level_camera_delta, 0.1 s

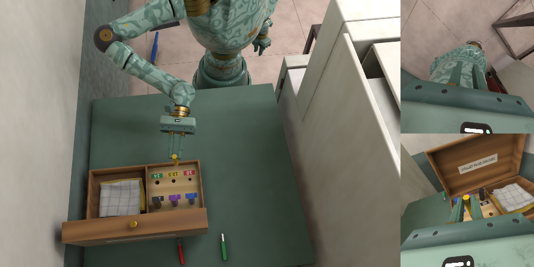R -103 1049 524, -9 32 -94, -100 0 10, 17. L 281 1520 1378, 0 100 1, 63 1 -78, 24. Base. Camera 2086, -2 87 50, 100 2 0

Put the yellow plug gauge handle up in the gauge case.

R490519497494500501483 L500500500500500500500 B500500500
